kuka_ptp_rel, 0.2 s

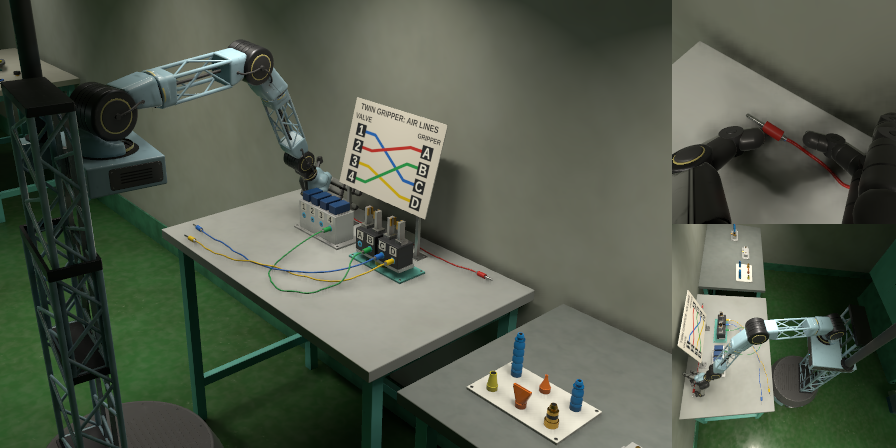R joints -14 80 8 72 3 -11 64, 933 317 20, 57 26 -78, 54 -83 12, 46, tips 0 -36 158, 30 122 159, 0 33 160, -30 125 157. Torso joints 752. Base. Camera -448 -1943 1116, 48 77 -41, 85 -53 0

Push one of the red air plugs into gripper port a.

PTP_REL {A1 -0.02, A2 0.53, A3 0.04, A4 -0.43, A5 -0.01, A6 -0.10, A7 -0.06}
